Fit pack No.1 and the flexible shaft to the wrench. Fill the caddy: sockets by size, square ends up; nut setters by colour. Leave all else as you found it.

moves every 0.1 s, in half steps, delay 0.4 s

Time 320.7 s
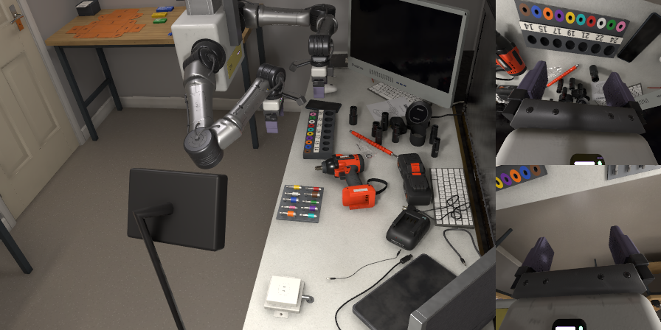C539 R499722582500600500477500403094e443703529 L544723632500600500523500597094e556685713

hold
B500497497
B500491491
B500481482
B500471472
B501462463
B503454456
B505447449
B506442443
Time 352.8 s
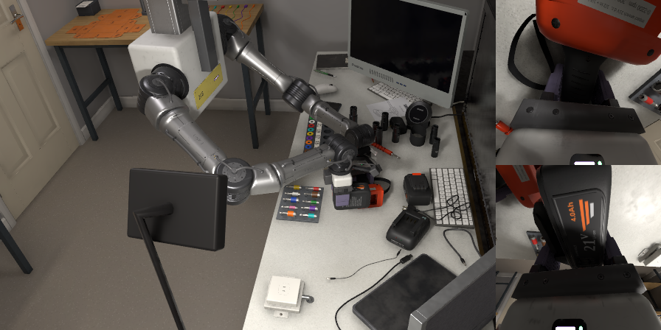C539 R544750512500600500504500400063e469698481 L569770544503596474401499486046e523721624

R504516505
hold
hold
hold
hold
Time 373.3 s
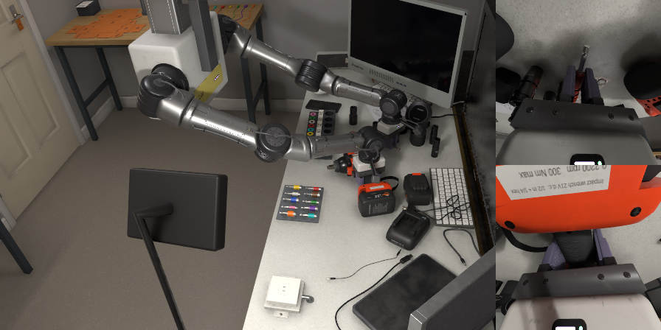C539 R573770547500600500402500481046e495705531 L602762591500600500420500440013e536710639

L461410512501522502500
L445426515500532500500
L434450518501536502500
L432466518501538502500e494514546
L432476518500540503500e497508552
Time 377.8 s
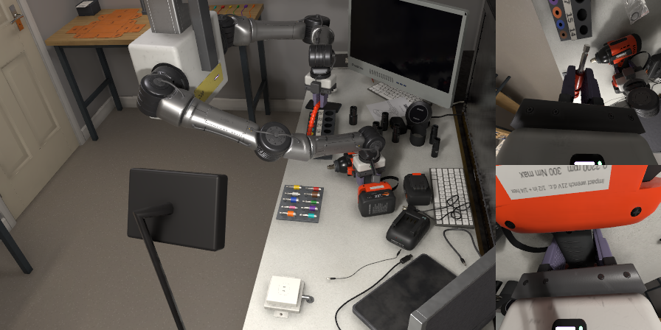C539 R573770547500600500402500481046e495705531 L539717595498600497584500445013e546682678

L477548447494538505500
L479554453494538505500
L483558457494536502500
L486564465494536502500
L487568472494536505500
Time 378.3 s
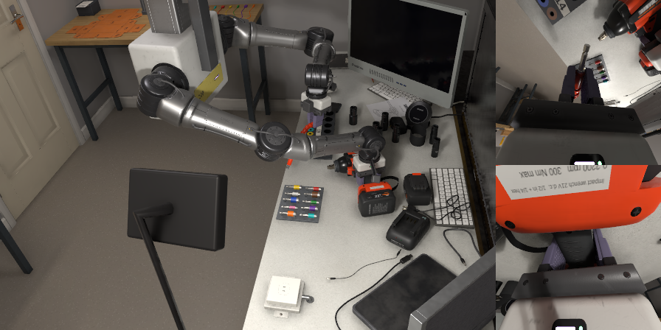C539 R573770547500600500402500481046e495705532 L532727578492600494560500420013e546688663

L489570481494536505500
L491572486494536502500
L495578491496528501500
L499576496496520501500
L499556498
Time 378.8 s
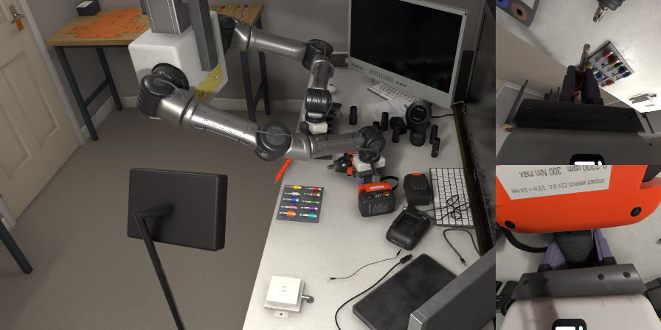C539 R573770547500600500402500481046e495705532 L528744569486599493530497405013e544697654

L500532500
L500522500500500500500
L500520500
L500512500
hold
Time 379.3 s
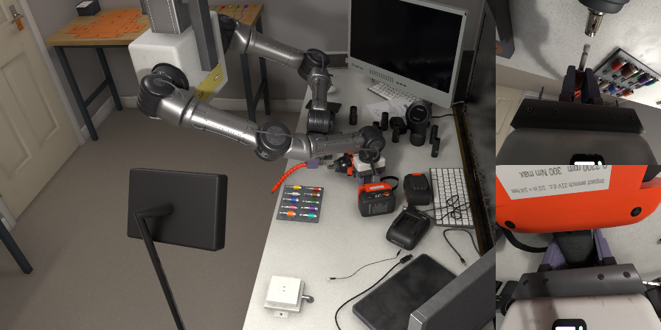C539 R573770547500600500402500481046e495705532 L527762567484598493511494401013e540706651

hold
hold
L503498497
L506498495498500501500
L507498496
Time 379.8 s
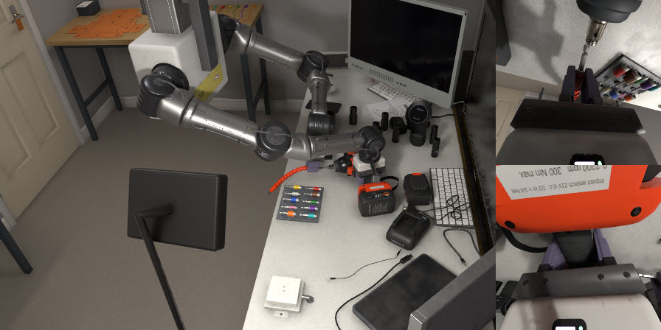C539 R573770547500600500402500481046e495705532 L527765567484598493511494401013e539708651

L507498499
hold
L503496500
L503494500
L504494499
L502498499499500496500
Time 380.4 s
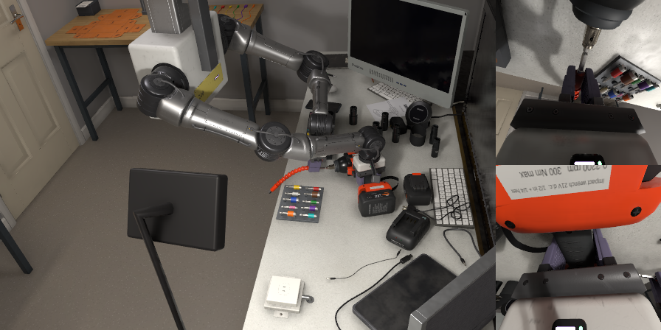C539 R573770547500600500402500481046e495705532 L529765567483598492511494401013e539707651

L502500499501500492500
L502500499502500490500
L502500499501500492500
L502500499500500490500
L503502500500500490500
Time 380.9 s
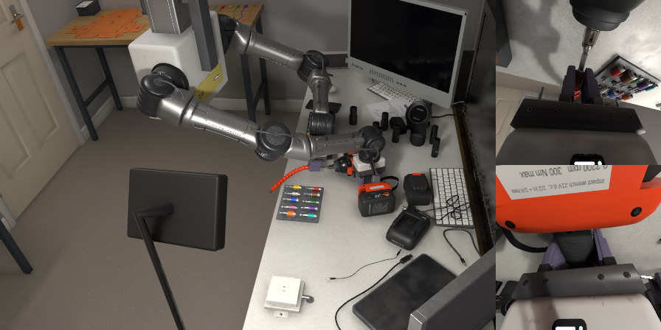C539 R573770547500600500402500481046e495705532 L529764567484598492511494401013e539707651

L503502500501500492500
L502502499501500492500
L502502499502500490500
L502502499501500492500
L504502499499500493500
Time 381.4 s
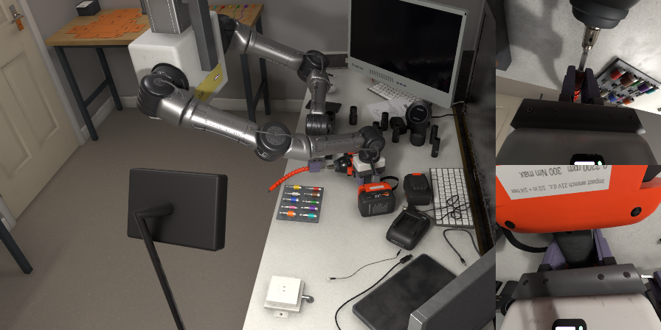C539 R573770547500600500402500481046e495705532 L529765567492599493510494401013e539707651

L507502499501500494500
L510500500
L510500500
L513500500
L513500500
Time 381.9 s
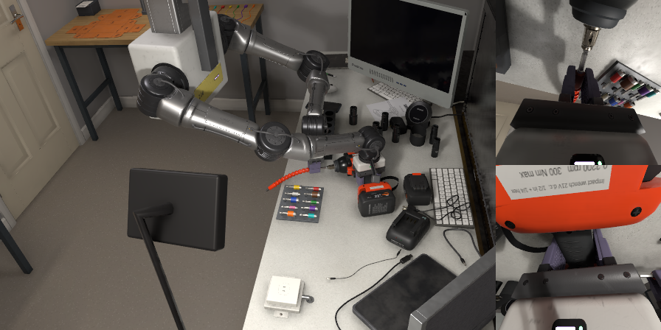C539 R573770547500600500402500481046e495705531 L530766567499600493510493401013e539707650

L513500500
hold
hold
hold
L499500498
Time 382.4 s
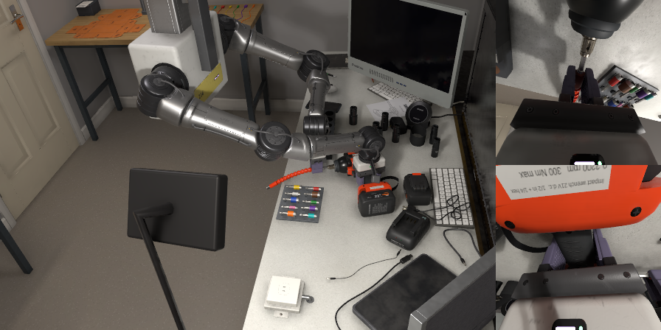C539 R573770547500600500402500481046e495705532 L532767567500600494510494401013e539706650

L496500498
L493500498
L490500498
hold
R502500499
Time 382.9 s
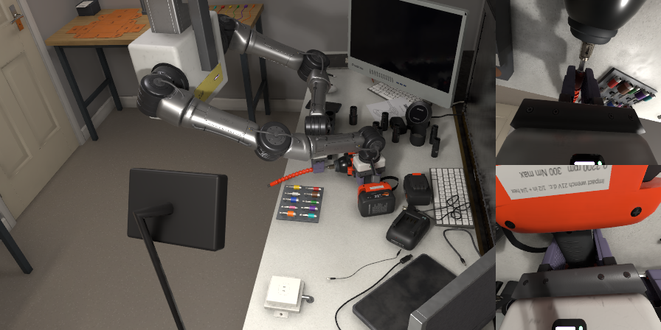C539 R573770547500600500402500481046e495705531 L533767567500600494510494401013e539706650

hold
hold
R502500499500500500518 L496500501500502500516
L498500501
R502498499
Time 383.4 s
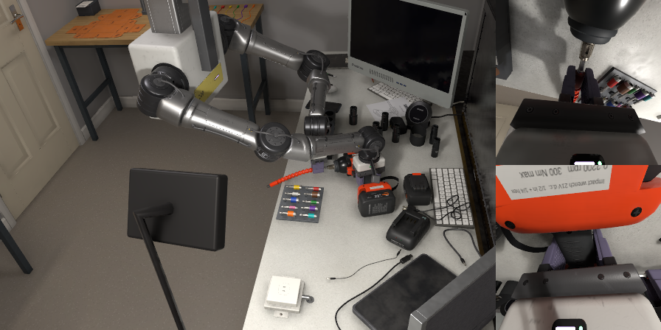C539 R573770547500600500402500481046e495705531 L533767567500600494511494401013e539707650

R500494500 L500496500
R500476500 L501478502
R497454497 L504458505500500500513
R483436488 L514446520500496500500
R462430477 L524450542501490502500
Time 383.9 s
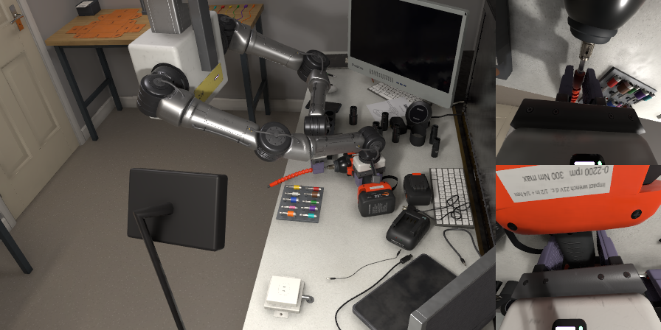C539 R573770547500600500402500481061e495705531 L532767567500600494510494401023e539707650

R437446461e454512395 L538468567501480502500
R417466450e439518389 L547484585501470502500
R406480443e429520395 L552494594503466500500
R404484444 L553494596504464502500
R406488443 L555496595503464503500
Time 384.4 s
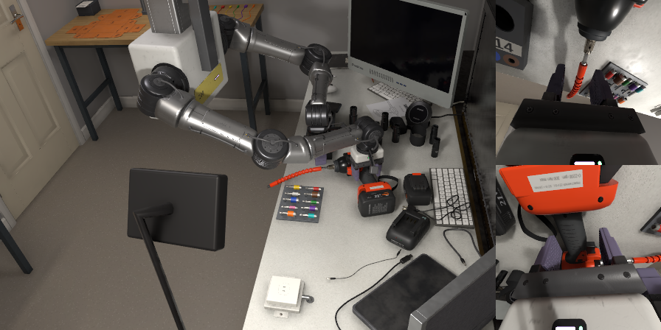C539 R570757544501600500402500481064e492705519 L535756571501600494513494401042e542701655

R406488443 L555496595501464502500
R405486441 L555496595503464500500
R405486441 L555494595503464500500
R405486441e413490432 L554494593503464500500
R406486443e411482436 L553494596504464502500
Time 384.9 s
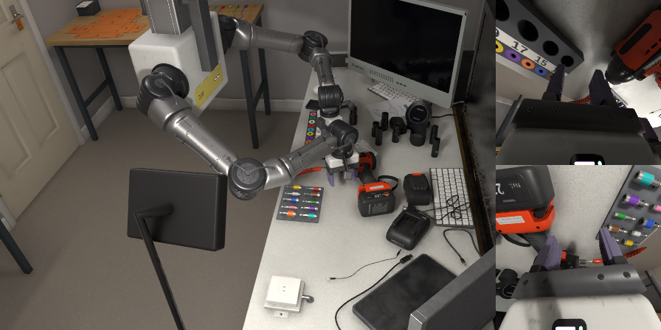C539 R546750530501600500402501480064e474709493 L549754596501600496543496410042e541698679

R406488443 L553494596503464503500
R406486443 L554494593501464502500
R405486441 L552494592503466500500e482476544
R405486441 L549494584503468500500
R407486442 L539496566501476502500
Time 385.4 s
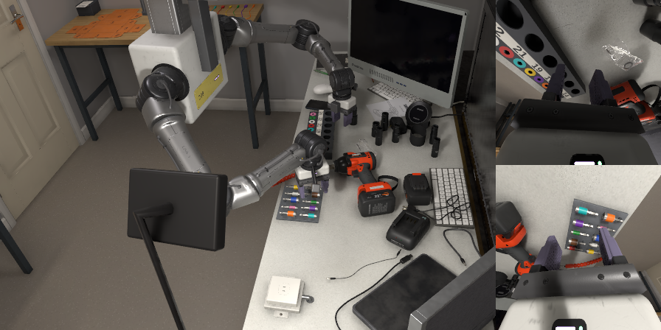C539 R521746515501600500402501481064e451708474 L564752621501600498570498429042e535693698

R406486443 L525498546500484500500
R406486443 L512500524502492499500
R406486443
R407484442
R409484443 L502500499500500500500
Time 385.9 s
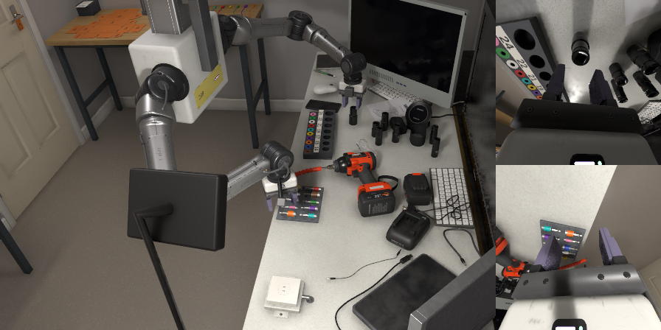C539 R496742500501600500402501481064e424699462 L577751644500600500588500453042e530688709

R411486446 L500500500
R417486450
R434488458
R456492472
R479496487
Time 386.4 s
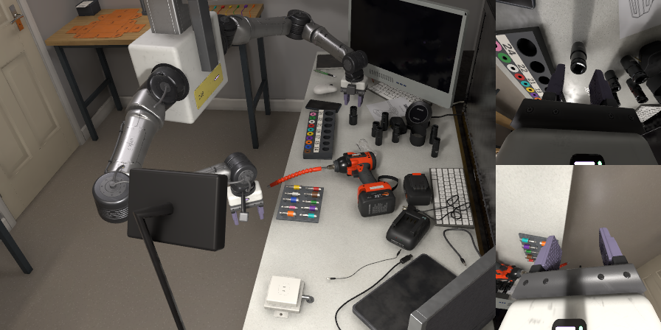C539 R471738484500600500402500481064e395680457 L578751647500600500590500456042e530687710

hold
hold
hold
L500514500
L501532502
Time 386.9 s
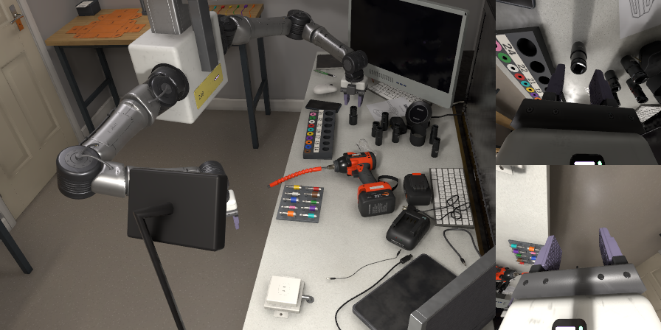C539 R456735475500600500402500480064e380662460 L578751647500600500590500456042e530687710

L501542502
L501540502
L500534500
L500524500500498500500
L500512500
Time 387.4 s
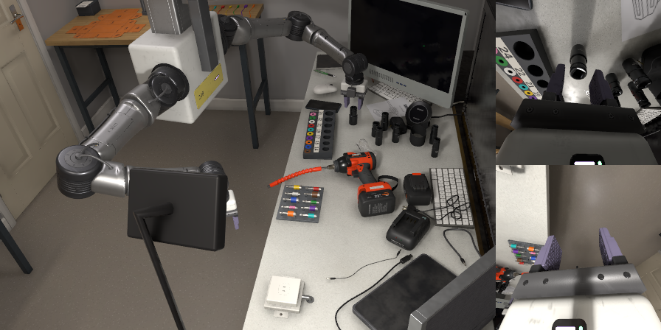C539 R456735475500600500402500481064e380662460 L579755647500600500590500456042e530689710

hold
hold
L500500500500500500470
L500500500
hold
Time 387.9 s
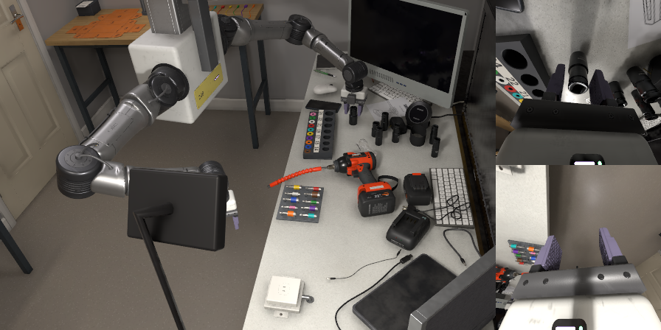C539 R456735475500600500402500481064e380662460 L579762647500600500590500457042e530692708

hold
hold
hold
hold
hold
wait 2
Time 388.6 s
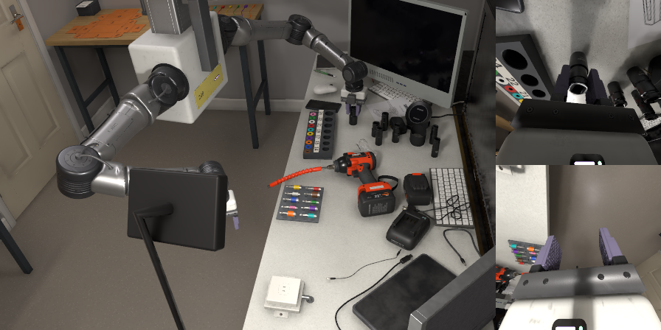C539 R456735475500600500402500481064e380662460 L579762647500600500590500457028e529692708

L498480501
L494458502
R500500500 L482440510500492500500
L463438518500482500500
L438456528500476500500
L418478536500476500500
L418494536498478501500
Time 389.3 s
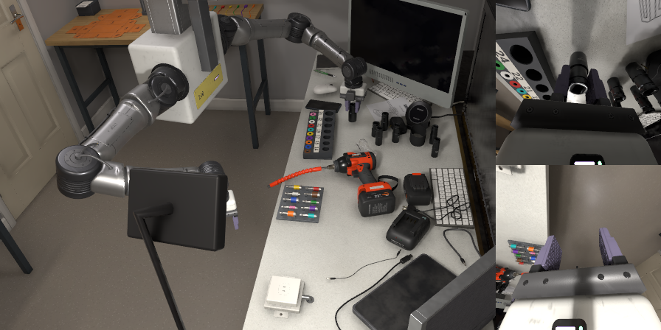C539 R456735475500600500402500481064e380662460 L577756648500600500590500457028e529690710

L432502531498480501500
L458512519501486502500
L479522509501492502500e494494508
L494516502
hold
